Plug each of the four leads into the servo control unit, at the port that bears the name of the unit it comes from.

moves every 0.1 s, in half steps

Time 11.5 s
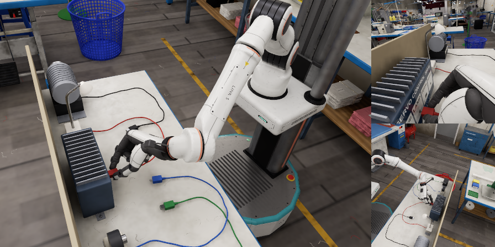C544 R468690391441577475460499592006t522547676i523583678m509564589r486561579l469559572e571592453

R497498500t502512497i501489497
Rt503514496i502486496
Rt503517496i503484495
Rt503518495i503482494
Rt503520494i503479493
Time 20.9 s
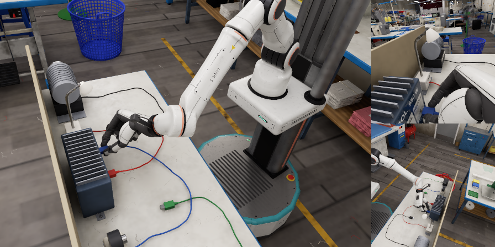C544 R457690413440576476462499592004t522549676i522584678m510564589r486561579l469560572e567585463

Rt503520494i503480493
Rt504526491i505474490r500500501
R496498498t505537484i507463483m500500501l501499501
R493498498498502501500t505538484i507462482
R492498497i506461481r500500499
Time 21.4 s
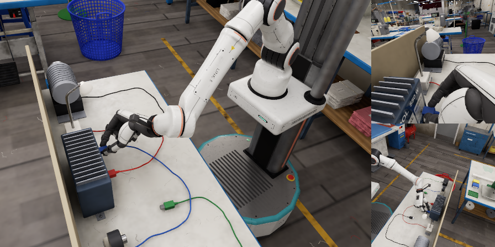C544 R456689412440576476463499593003t521550676i523584678m510564589r486561580l469559573e567585462

R492498497498502501500t506537484
R490498495498504501500
R488500492500504500500
R486500493
R488500495
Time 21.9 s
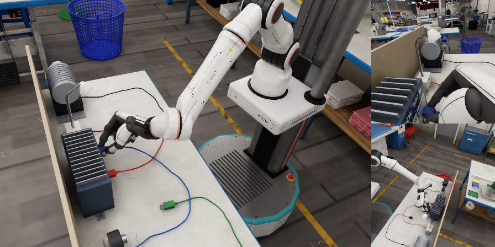C544 R455689411439576478465499594003t521550676i523584678m510564590r486561579l469559573e566588461

R489498496
hold
R489498496497500500500t508537484i507461482m500500499
hold
R489498496498500501500t505538484l500501500
hold
